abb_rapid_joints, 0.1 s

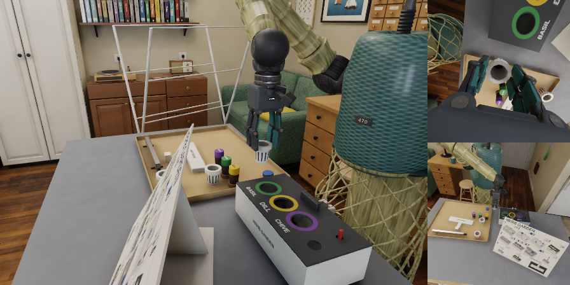R joints 138 22 47 109 -51 -63 -12, 662 -31 1029, 0 0 -100, 95 -31 0, 47. Torso joints 566. Base. Camera 1183 454 1317, -55 -74 -39, -80 59 0
MoveAbsJ [137.6,22.2,47.4,109.1,-50.6,-62.8,-11.9], vmax, fine, tool0;
g_MoveTo 46.9;
Set_torso [566.0];
Set_base [0.0,0.0,0.0];

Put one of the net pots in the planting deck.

MoveAbsJ [135.6,18.8,49.9,103.2,-48.8,-65.1,-13.7], vmax, fine, tool0;
g_MoveTo 46.0;
Set_torso [564.7];
Set_base [0.1,0.0,0.0];
